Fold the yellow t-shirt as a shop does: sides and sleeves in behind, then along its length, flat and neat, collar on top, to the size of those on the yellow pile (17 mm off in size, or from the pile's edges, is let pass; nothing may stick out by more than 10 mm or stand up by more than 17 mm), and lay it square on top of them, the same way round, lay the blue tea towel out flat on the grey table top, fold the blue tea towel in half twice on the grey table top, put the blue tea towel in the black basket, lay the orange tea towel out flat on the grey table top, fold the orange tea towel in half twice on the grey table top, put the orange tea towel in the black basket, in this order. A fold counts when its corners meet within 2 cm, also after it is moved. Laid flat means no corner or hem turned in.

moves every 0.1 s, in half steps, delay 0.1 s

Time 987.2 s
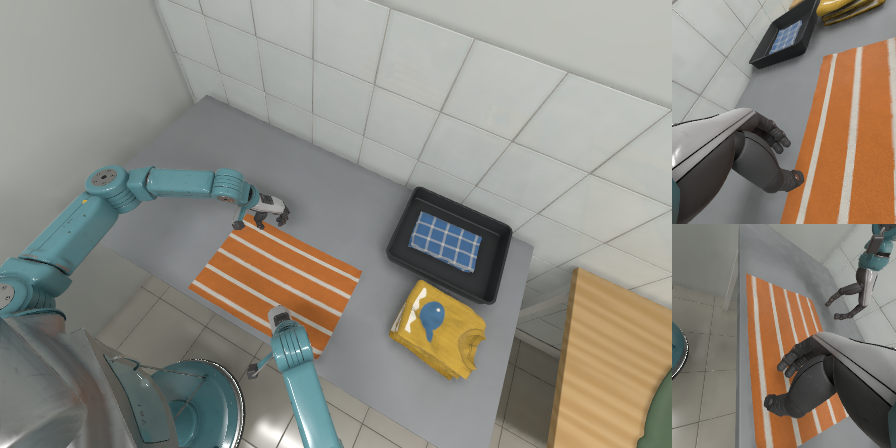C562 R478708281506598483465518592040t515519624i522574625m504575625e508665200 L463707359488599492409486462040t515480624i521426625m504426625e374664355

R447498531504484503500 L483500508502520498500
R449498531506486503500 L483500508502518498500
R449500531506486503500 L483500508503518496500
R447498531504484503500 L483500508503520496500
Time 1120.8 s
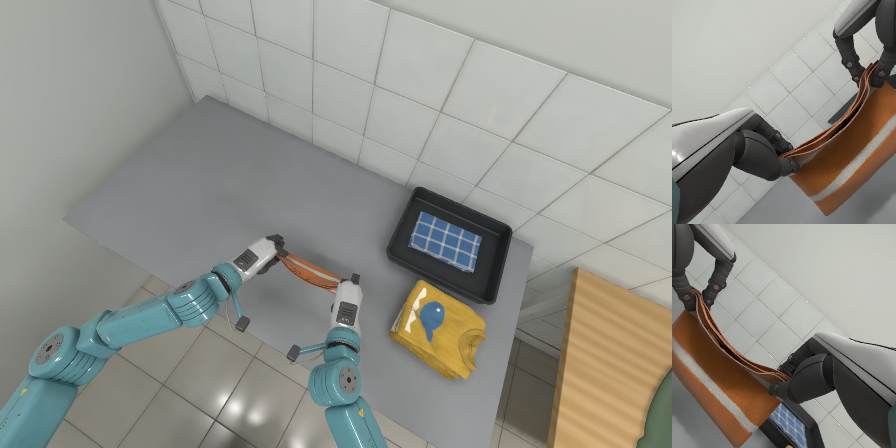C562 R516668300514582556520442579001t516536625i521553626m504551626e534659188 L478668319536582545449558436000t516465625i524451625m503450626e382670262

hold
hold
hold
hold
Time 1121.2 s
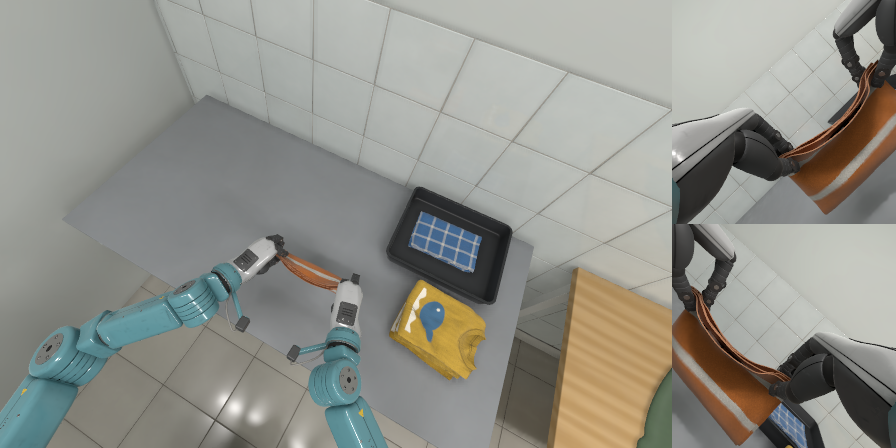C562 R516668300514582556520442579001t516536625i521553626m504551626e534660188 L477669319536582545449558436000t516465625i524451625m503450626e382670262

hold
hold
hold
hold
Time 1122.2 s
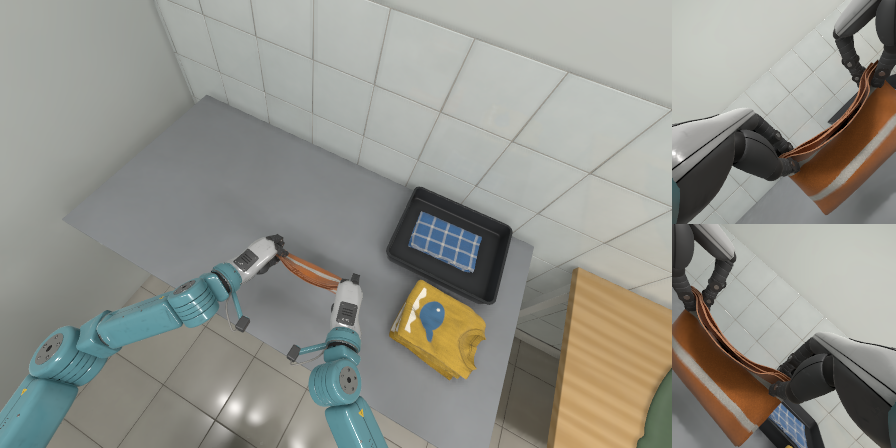C562 R517668300514582556520442579001t516536625i521553626m504551626e534660188 L478668319536582545449558436000t516465625i524451625m503450626e383670262

B520484500
B526478500
B532474500
B537470500
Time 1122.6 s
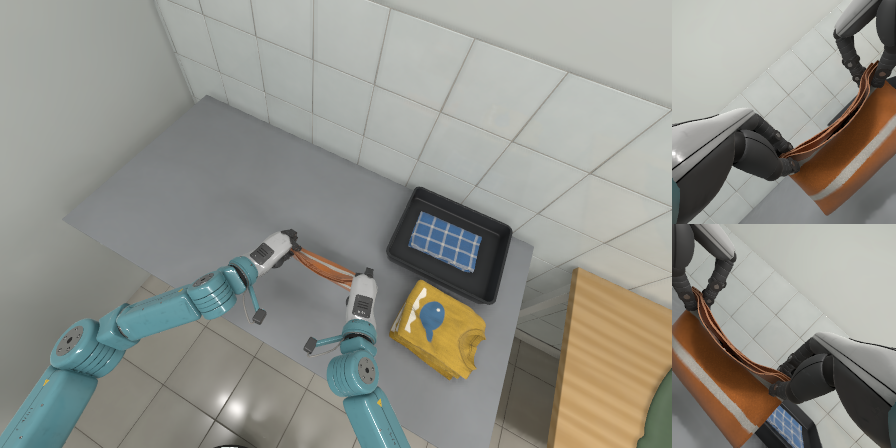C562 R526668304514582556520442579001t516536625i521553626m504551626e544660192 L487668324536582545449558436000t516465625i524451625m503450626e392670266

B542466500
B546463500
B549460500
B551458501
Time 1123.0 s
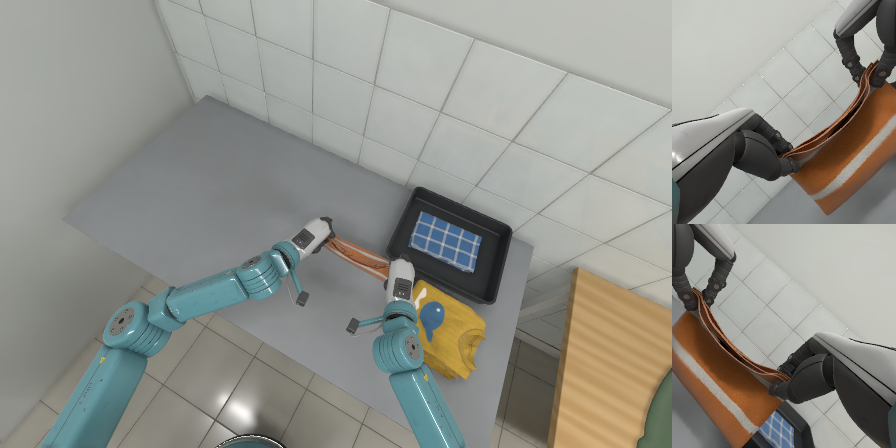C562 R548668314514582556520442579001t516536625i521553626m504551626e565660202 L509668333536582545449558436000t516465625i524451625m503450626e413670276

B553457501
B553457500
B553458500
B552459500
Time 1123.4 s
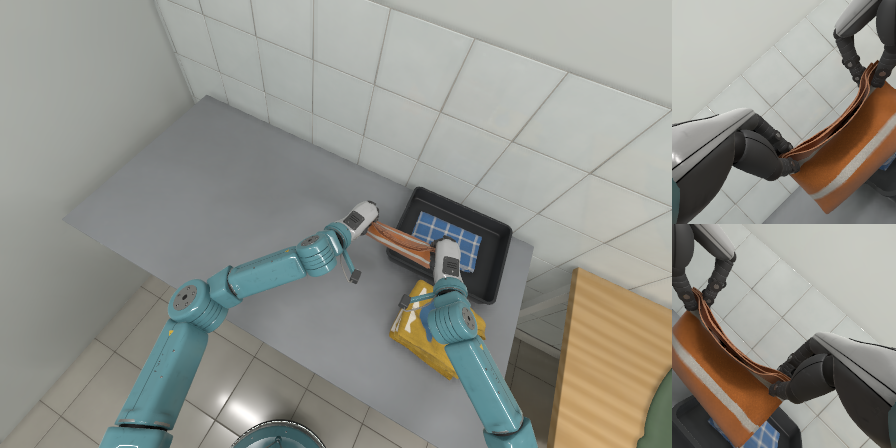C562 R571668325514582556520442579001t516536625i521553626m504551626e592660215 L532668344536582545449558436000t516465625i524451625m503450626e441670288

B549460500
B546462500
B543465501
B539468501
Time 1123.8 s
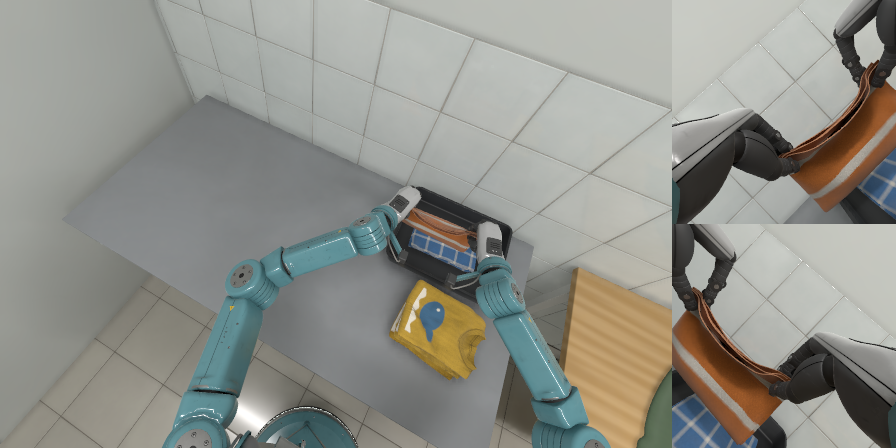C562 R598669337514582556520443579001t516536625i521553626m504551626e618660226 L559669357536582545449558436000t516465625i524451625m503450626e466670300

B534473500
B528478500
B521482500
B515487500
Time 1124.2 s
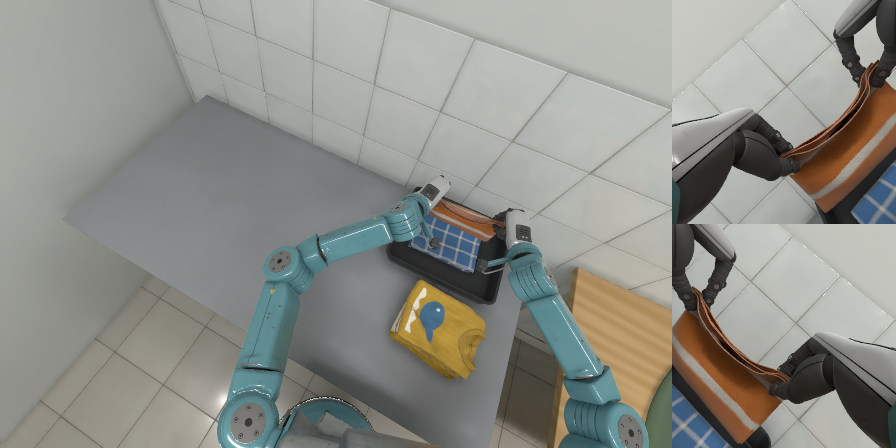C562 R619669347514582556520442579001t516536625i521553626m504551626e636660235 L580669367536582545449558436000t516465625i524451625m503450626e484670309

B509493500
hold
hold
hold
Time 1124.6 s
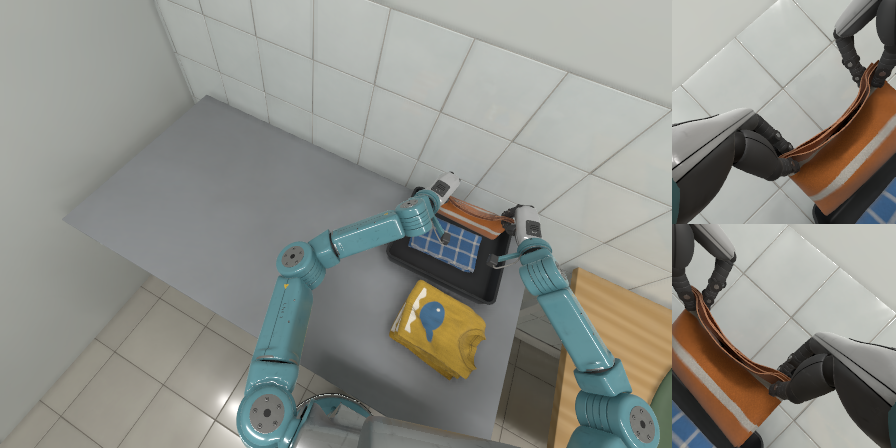C562 R624669350514582556520442579001t516536625i521553626m504551626e641660237 L585669369536582545449558436000t516465625i524451625m503450626e490670311

hold
hold
hold
hold
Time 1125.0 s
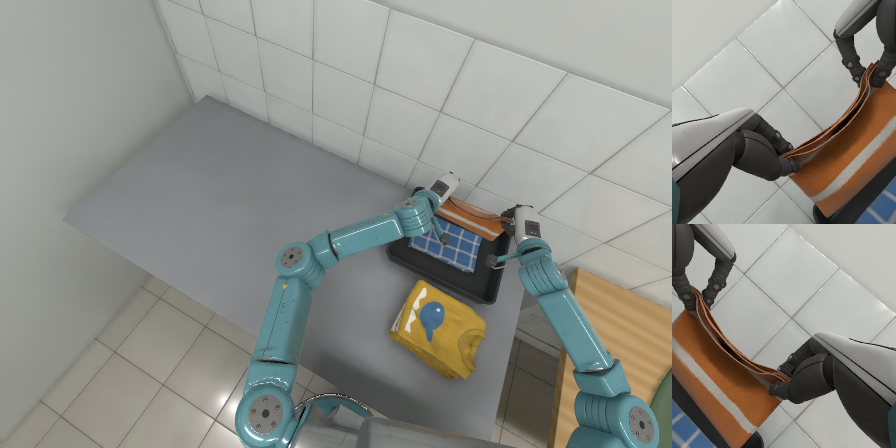C562 R623669349514582556520442579001t516536625i521553626m504551626e641660237 L584669369536582545450558436000t516465625i524451625m503450626e489670311

hold
hold
hold
hold
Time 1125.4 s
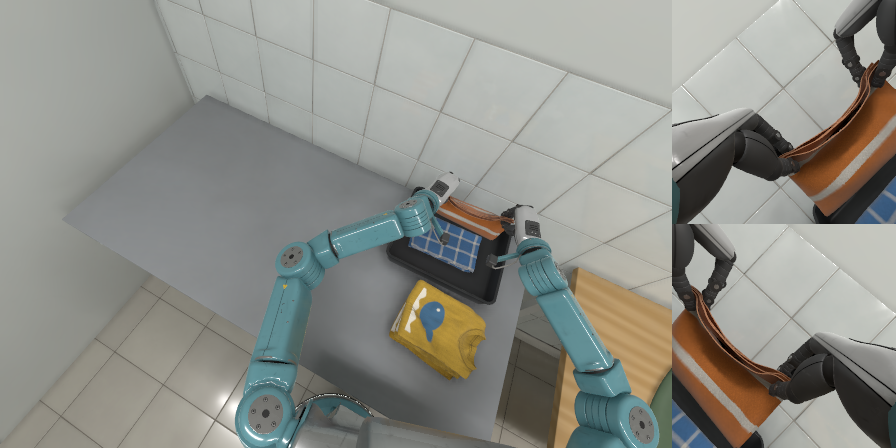C562 R624669349514582556520442579001t516536625i521553626m504551626e641660237 L584669369536582545450558436000t516465625i524451625m503450626e489670311

hold
R502502502 L502502502
R503504505 L503504505
R505506507 L505506507
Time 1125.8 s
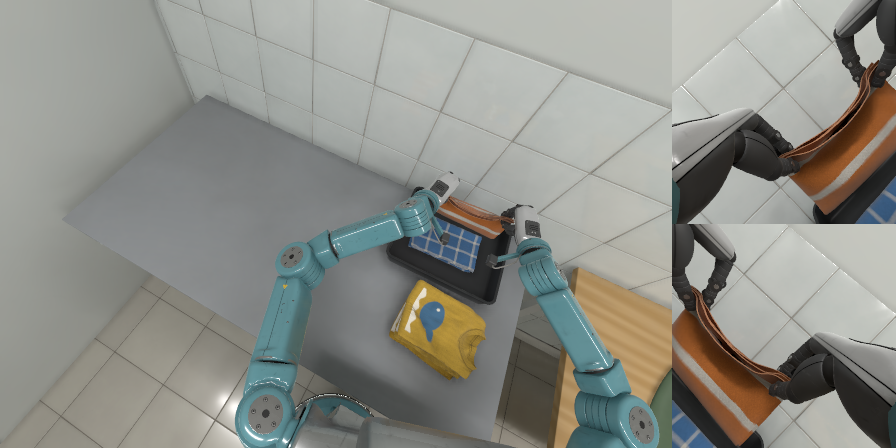C562 R624669350514582556520442579001t516536625i521553626m504551626e641660237 L584669369536582545450558436000t516465625i524451625m503450626e490670311

R507508509 L507508509
R510512514 L509512509
R512516516 L510516512
R513518518 L512516514
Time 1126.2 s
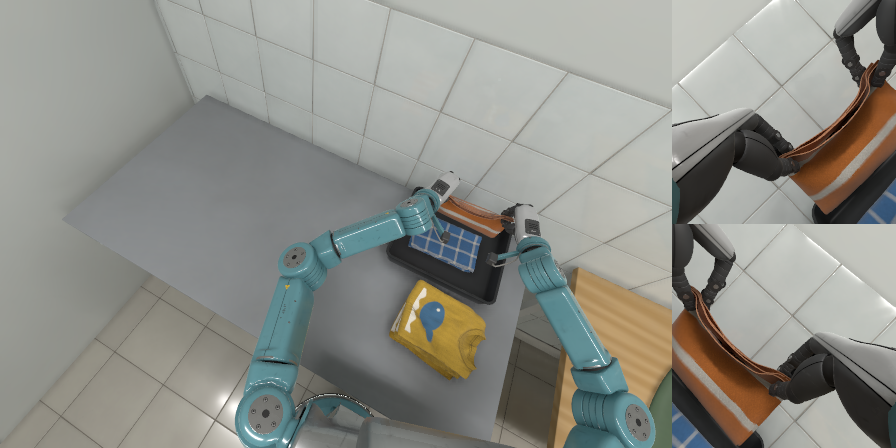C562 R625670352514582556520442579001t516536625i521553626m504551626e640660238 L586670371536582545450558436000t516465625i524451625m503450626e491670311

R513520518 L512520518
R513522518 L512522518
R512524518500502500500 L512524516
R510526518 L510526516500500502500
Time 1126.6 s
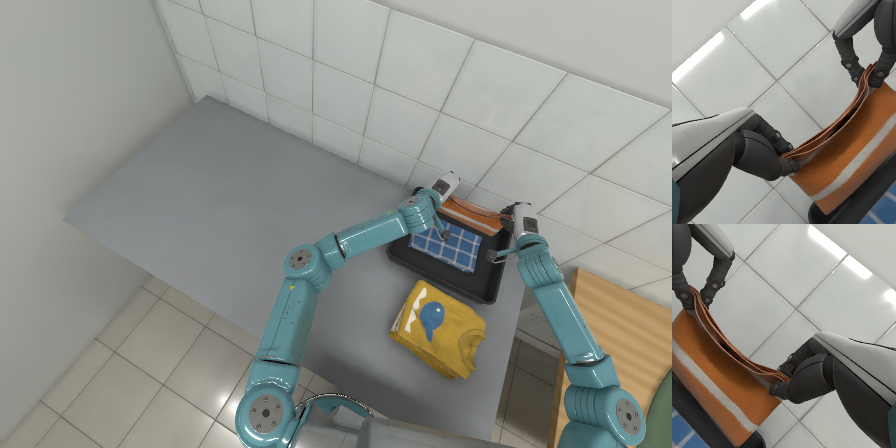C562 R628674355514582556520443579001t516536625i521553626m504551626e638662240 L588674374536582545450558436000t516465625i524451625m503450626e494671310

R508528515 L508528513
R506528515 L508530513
R508530513498500500500 L506530513
R506532513 L506532513
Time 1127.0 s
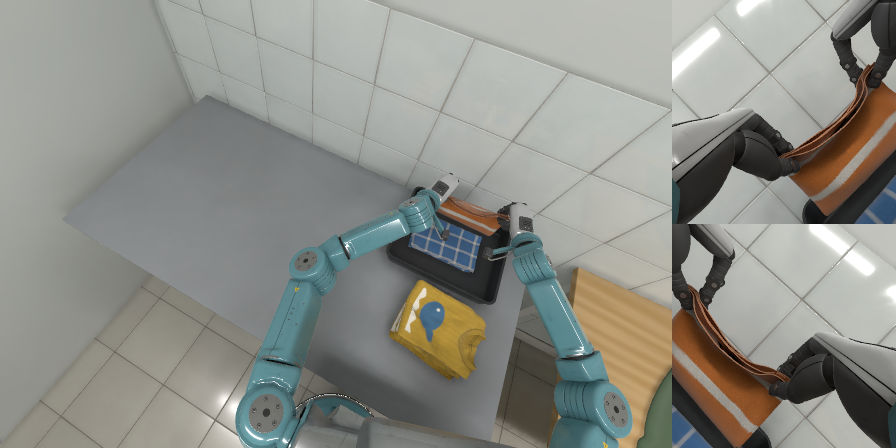C562 R630681359514582556520443579001t516536625i521553626m504551626e635665242 L590681377535582545449557436000t516465625i524451625m503450626e497673309

R504534511 L506532513498500502500
R505534509 L504534511
R503532507500500502500 L503532507
R501532504498500502500 L502534502
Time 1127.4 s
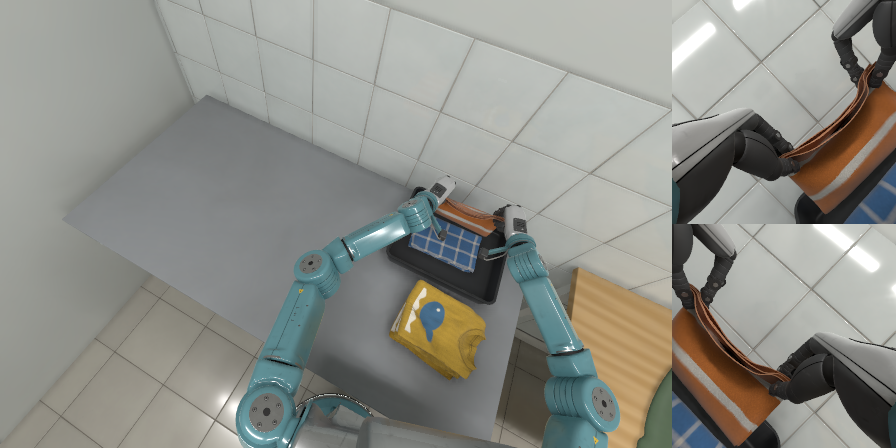C562 R631688361514582555520443580001t516536625i521553626m504551626e633668244 L592688380535583544449556435000t516465625i524451625m503450626e500675308

R500530498 L498532498
R497532492498500500500e505510495 L495532491498500502500
R494532487 L494532487
R494530485498500500500 L492530485
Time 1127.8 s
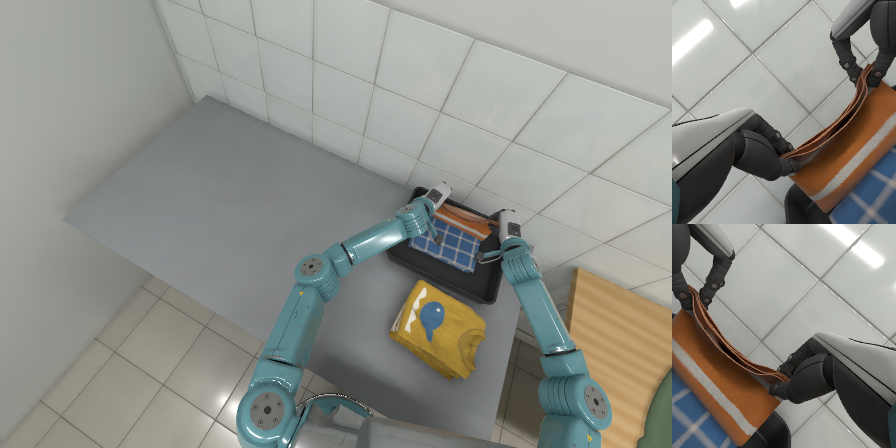C562 R631695361514583554521445581001t516536625i521552626m504551626e632670244 L591695380534583543448555435000t516465625i524451625m503450626e499678307

R492530485 L492530485e484516500
R492528485498500502500 L492526485498500502500
R492526483496500501500 L492526485495500503500
R490526482496500501500 L492526483495500503500
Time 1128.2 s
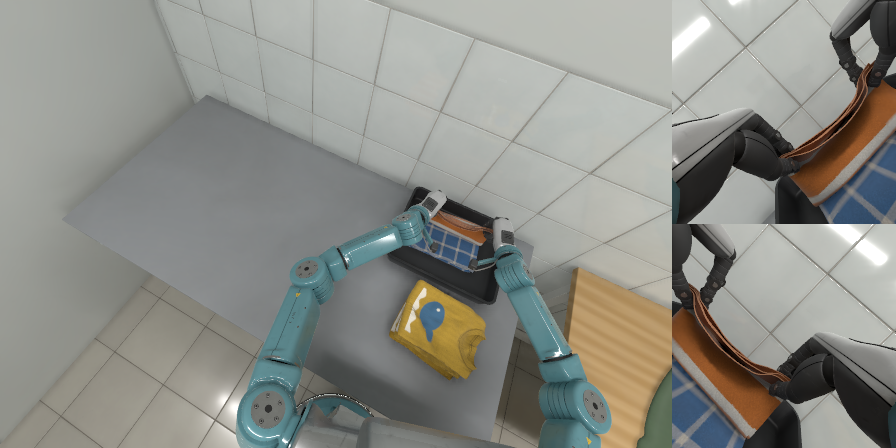C562 R629701358513584553521446581001t516536625i521552626m504551626e634674241 L590701376534584543448554434000t516465625i524451625m503450626e496682306

R490524482496500501500 L490524482497500504500
R491522480496500501500 L489522480497500504500
R491520480494500501500 L491520480495500503500
R489518480494500501500 L491520480
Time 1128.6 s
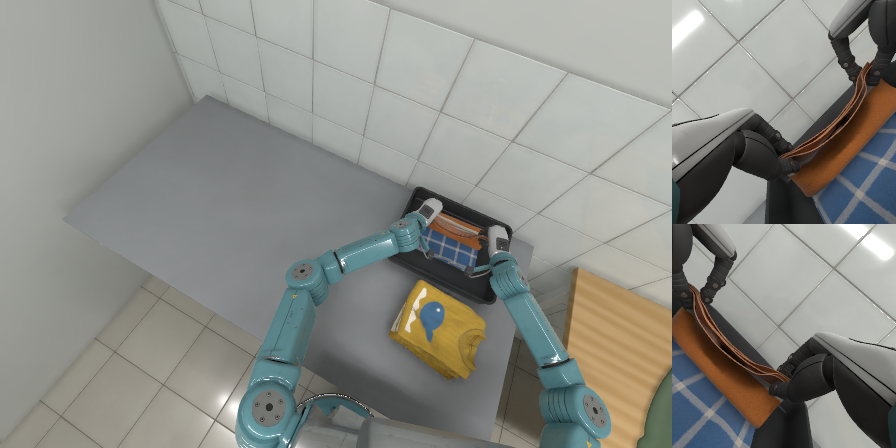C562 R628706354513585550521448583001t516536625i521552626m504551626e636677239 L588706373532586541447552433000t516465625i524451625m503450626e493685306

R489520480494500501500 L489520480495500503500
R491520478496500501500 L489518478495500503500
R491518478496500501500 L491518478495500503500
R491516480494500501500 L491516478495500503500
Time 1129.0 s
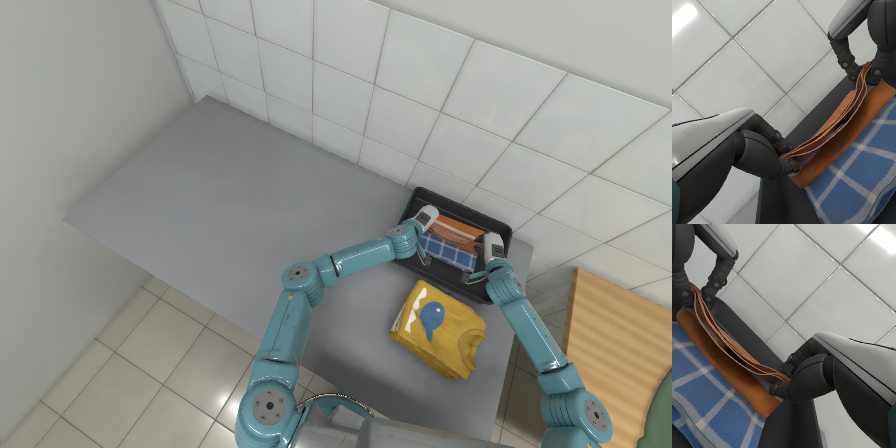C562 R625711349512588547522452585001t516536625i521552626m504551626e637679236 L586710368530588538446548431000t516465625i524451625m503450626e490688305

R491514480494500501500 L491514480495500503500
R490514482494500501500 L490514482495500503500
R492512485496500501500e509498493 L492512485495500503500
R494508487496500501500 L494508487
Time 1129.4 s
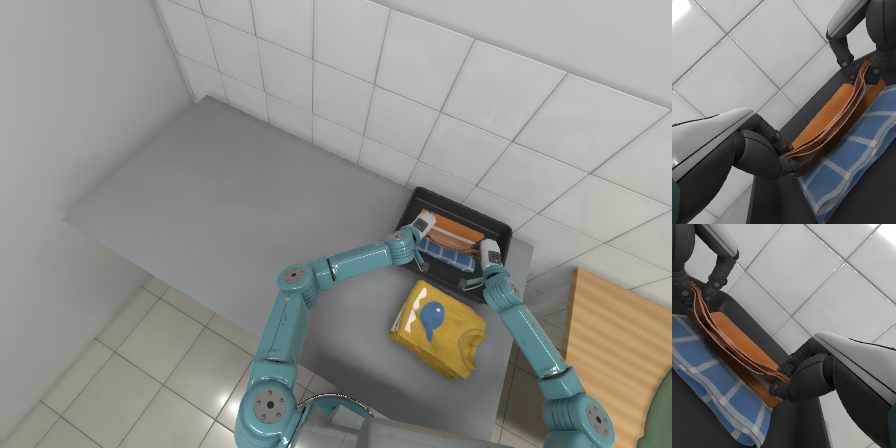C562 R623714345511590543522456587001t516536625i521552626m504551626e639681234 L583714363528589535445545430000t516465625i524451625m503450626e488690305

R496504489 L496506489498500502500
R497504492 L495504493498500502500
R497504495498500500500
L498502498
